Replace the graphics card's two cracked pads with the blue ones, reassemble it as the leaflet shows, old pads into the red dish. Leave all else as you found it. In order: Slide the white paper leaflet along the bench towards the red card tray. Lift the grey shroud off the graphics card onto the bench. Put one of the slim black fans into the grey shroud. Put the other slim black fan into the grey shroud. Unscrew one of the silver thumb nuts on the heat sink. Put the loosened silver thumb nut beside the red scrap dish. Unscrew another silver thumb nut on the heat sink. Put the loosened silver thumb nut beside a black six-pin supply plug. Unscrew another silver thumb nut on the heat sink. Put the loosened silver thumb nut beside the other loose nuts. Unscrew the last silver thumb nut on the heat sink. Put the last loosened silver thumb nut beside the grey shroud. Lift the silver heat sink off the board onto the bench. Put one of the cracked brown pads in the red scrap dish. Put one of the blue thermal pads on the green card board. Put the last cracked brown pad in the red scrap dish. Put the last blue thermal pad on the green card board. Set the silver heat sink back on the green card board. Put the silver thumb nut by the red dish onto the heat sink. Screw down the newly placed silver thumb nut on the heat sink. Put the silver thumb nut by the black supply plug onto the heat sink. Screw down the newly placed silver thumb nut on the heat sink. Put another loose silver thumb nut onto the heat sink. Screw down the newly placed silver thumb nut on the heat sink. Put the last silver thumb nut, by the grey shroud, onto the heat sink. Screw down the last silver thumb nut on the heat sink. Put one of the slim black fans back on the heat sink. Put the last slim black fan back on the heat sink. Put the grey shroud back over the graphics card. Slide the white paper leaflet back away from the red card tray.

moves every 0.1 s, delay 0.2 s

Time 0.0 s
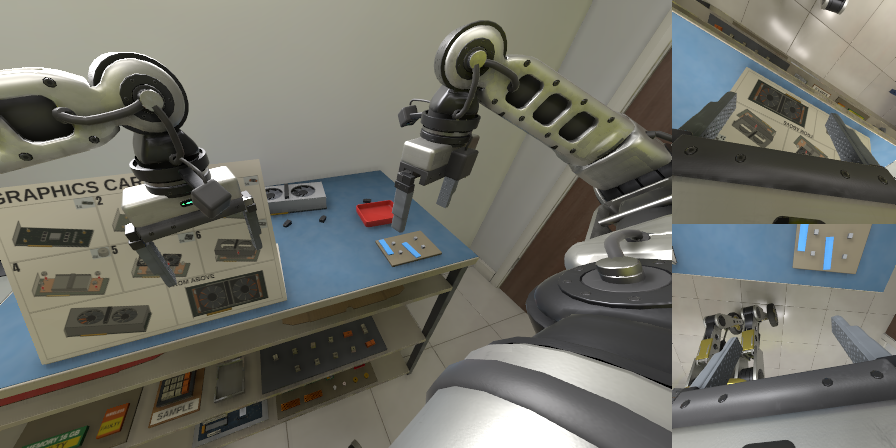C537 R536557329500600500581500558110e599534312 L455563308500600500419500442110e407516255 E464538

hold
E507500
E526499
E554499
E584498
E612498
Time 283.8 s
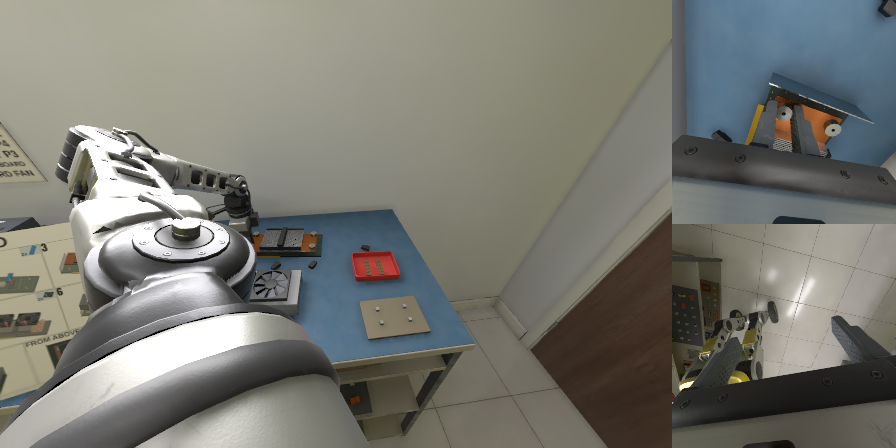C535 R598558186500600500554500416110e577534124 L430622388501600500482500598018e418530328 E557536

L500500500500525500500
L500500500500546500500
L500500500500555500500e497505497
L500500500501557500500
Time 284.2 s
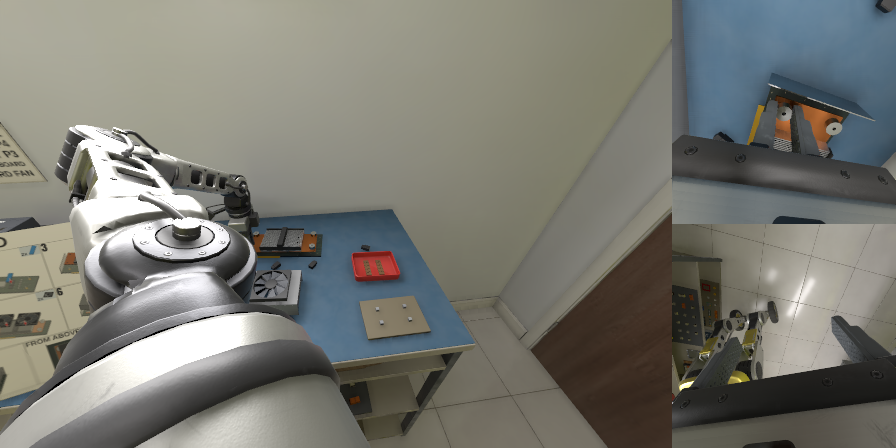C535 R598558186500600500554500416110e577534124 L430622388501600500506500600017e418530328 E557536

L500500500501558500500
L500500500500558500500
L500500500500557500500e498504498
L500500499500557499500
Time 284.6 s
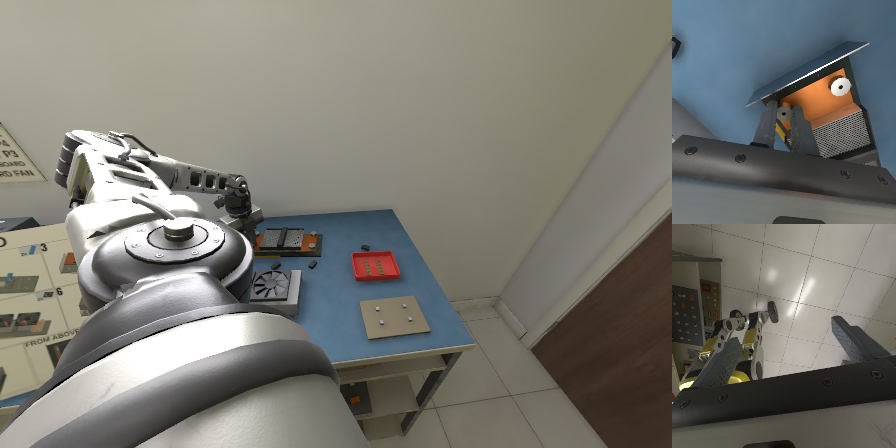C535 R598558186500600500554500416110e577534124 L430622388500600500574500568017e417531327 E557536

L500500499500557499500
L500500499500557500500
L500500499500558500500e497505498
L500500500500558499500
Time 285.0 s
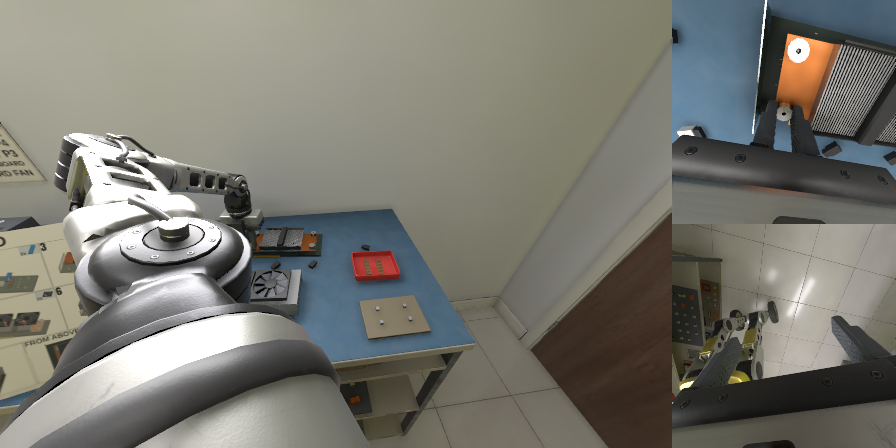C535 R598558186500600500554500416110e577534124 L430622388500600500599500487017e417532327 E557536

L500500500500557499500
L500500500500557500500
L500500500500557500500e498502498
L500500500500557499500
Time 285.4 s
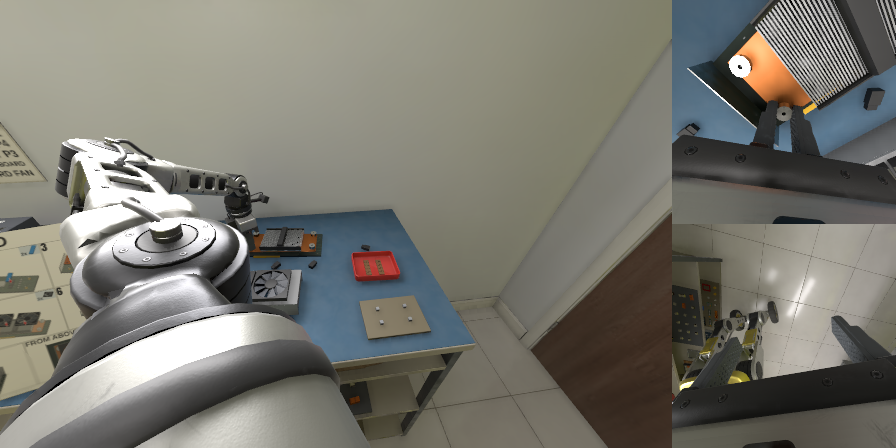C535 R598558186500600500554500416110e577534124 L430622388500600500553499415017e416533326 E557536

L500499500500558499500
L500499500501558500500e496502497
L500499500501557500500
L500499500500557499500
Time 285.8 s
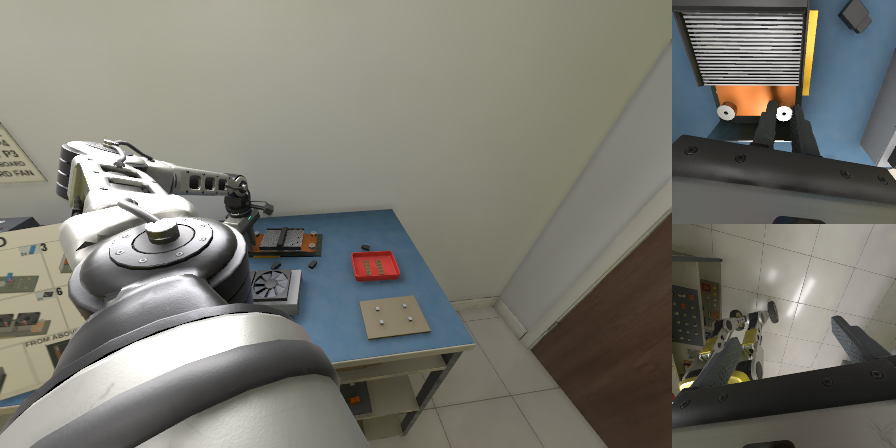C535 R598558186500600500554500416110e577534124 L430622388500600499468499405017e416534326 E557536

L500499500500557499500e499504497
Re500499500 L500499500501553500500
L500499500501533500500
L500499500500512500500
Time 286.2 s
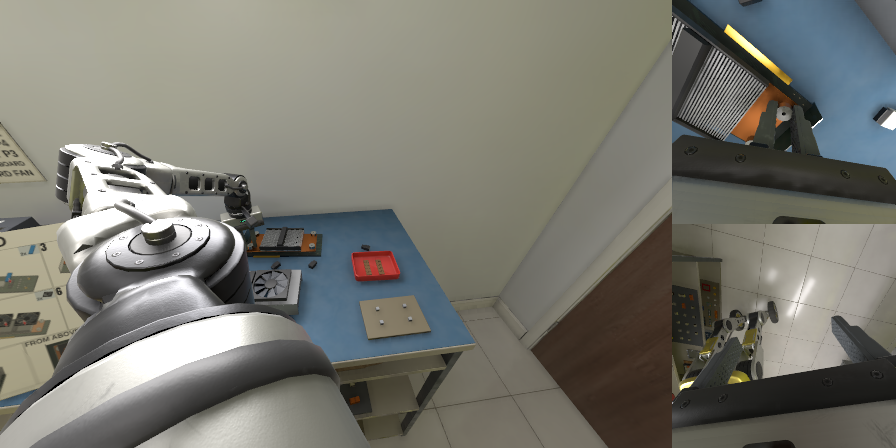C535 R598558186500600500554500416110e577535124 L430622388500600499407500464017e415535325 E557536

hold
hold
hold
hold
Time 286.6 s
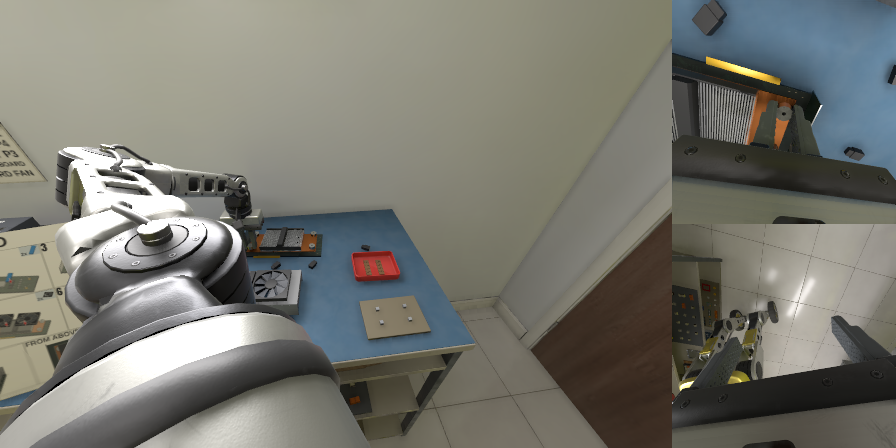C535 R598558186500600500554500416110e577534124 L430622388500600500400500493017e415535325 E557536

hold
hold
L500498500
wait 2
L500498500500475500515e499501498
L500498500500451500511
L500498500500444500500
L500500499500443500500e500497501
L500501500500442500500
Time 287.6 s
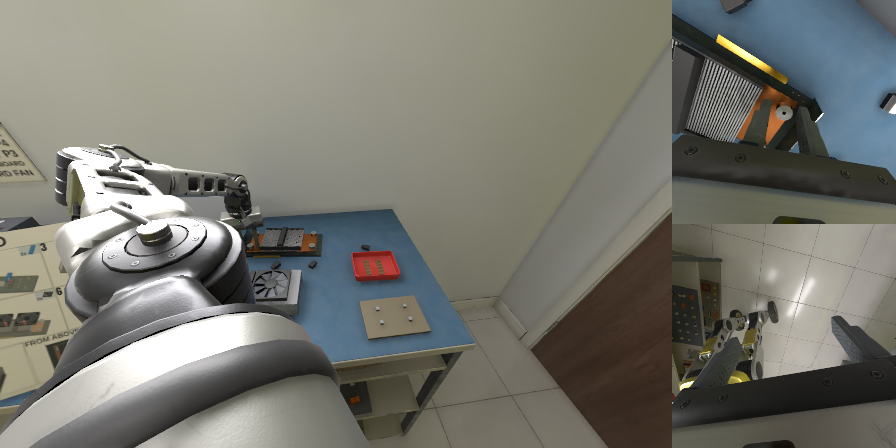C535 R598558186500600500554500416110e577534124 L430622388500600500409500458028e415535325 E557536

L500501500500442500500e499500500
L500500500500443500500
L500500500500443500500
L500500500500443500500
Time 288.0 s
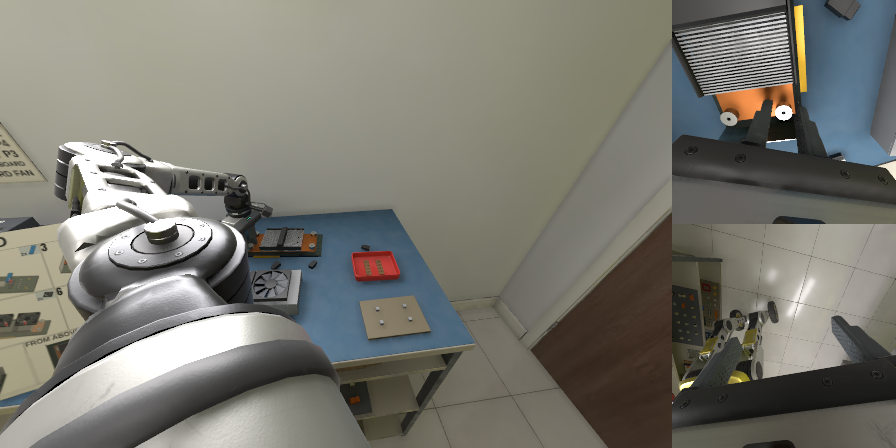C535 R598558186500600500554500416110e577534124 L430622388500600500475500403028e416534326 E557536

L500500500500443500500e500498500
L500500500500443500500
L499500500500442500500
L500500500499442500500e501499501
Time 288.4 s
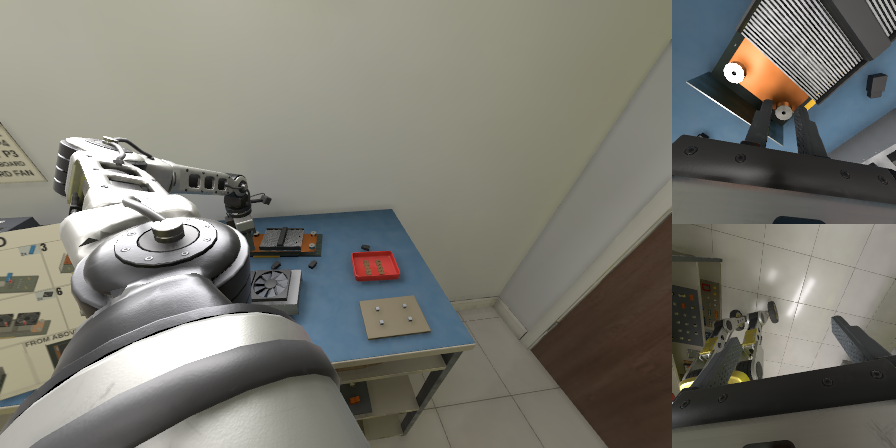C535 R598558186500600500554500416110e577534124 L430622388500600500558500419028e416533326 E557536

L500500500499443500500
L500500500500443500500
L500500500500443500500e500498500
L501500500500443500500
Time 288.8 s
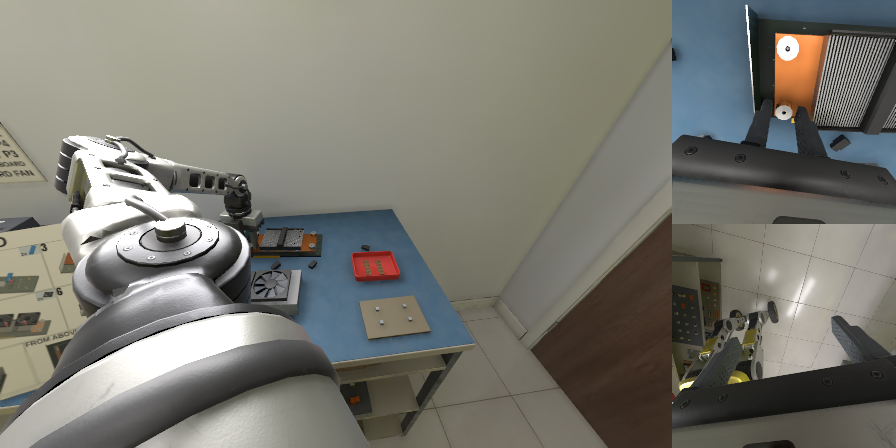C535 R598558186500600500554500416110e577534124 L430622388501600499600500505028e417531327 E557536

L500500500500443501500
L500500500499443500500
L500500500500442500500e501498501
L500500500500442500500
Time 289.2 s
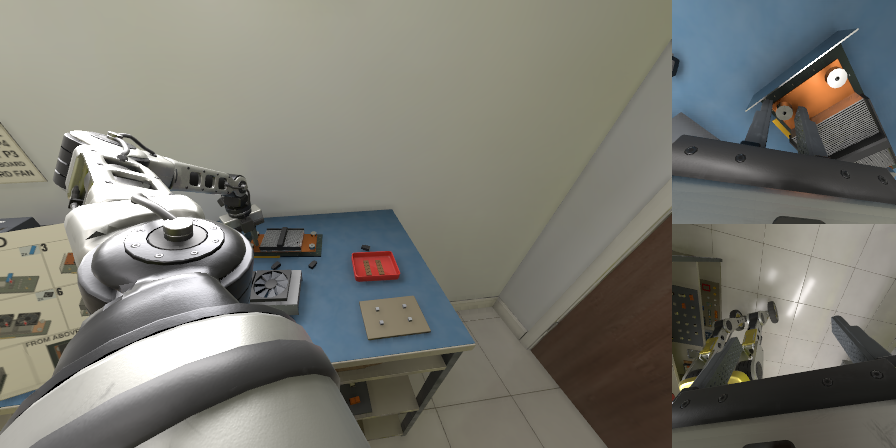C535 R598558186500600500554500416110e577534124 L430622388500600500569500573028e417531327 E557536

L500500499499447500471
L500500500499467500500e500500499
hold
hold
